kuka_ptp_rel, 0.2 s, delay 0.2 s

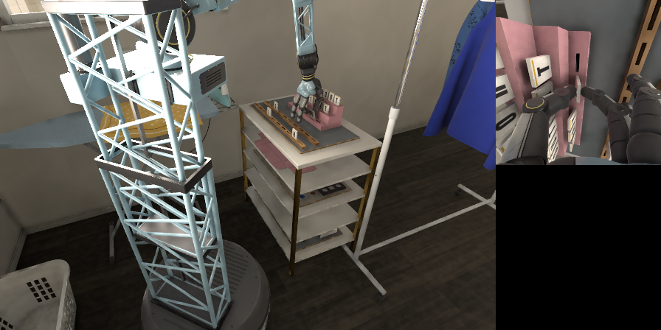R joints 26 68 12 88 -49 19 -114, 782 -257 83, 17 -13 -98, -71 67 -21, 6, tips 0 -15 176, 30 94 177, 0 14 178, -30 97 176. Torso joints 756. Base. Camera -605 -570 709, 73 37 -57, 43 -90 -4

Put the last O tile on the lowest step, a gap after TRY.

PTP_REL {A1 -0.02, A2 -0.74, A3 0.00, A4 0.76, A5 0.03, A6 -0.03, A7 0.15}
GRIP(8.9)
